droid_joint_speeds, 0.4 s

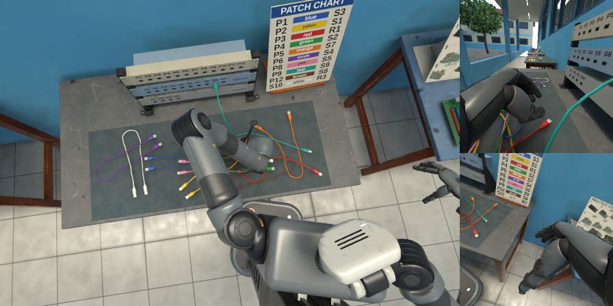R joints -53 50 52 138 97 -69 -4, 310 -420 223, -7 29 -95, 98 18 -2, 96, tips 17 -13 122, 29 106 123, 6 107 125, -18 107 121. L joints 88 54 -131 126 63 -109 -129, 429 345 113, 48 54 -69, 51 -81 -29, 20, tips 17 -28 123, 25 -65 124, 6 -65 124, -13 -40 67. Torso joints 680. Base. Camera 126 240 1196, 21 3 -98, 12 -99 0

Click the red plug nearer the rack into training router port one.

[0.00, 0.00, 0.00, -0.01, 0.00, 0.00, -0.01, 0.00, 0.000, 0.000, 0.000, 0.000, 0.000, 0.000, 0.000, 0.000, 0.000, 0.000, 0.000, 0.000, -0.23, -0.19, 0.05, -0.33, 0.06, 0.13, -0.01, 0.79, 0.000, 0.000, 0.000, 0.000, 0.000, 0.000, 0.000, 0.000, 0.000, 0.000, 0.000, 0.000, 0.000, 0.000, 0.000, 0.000]
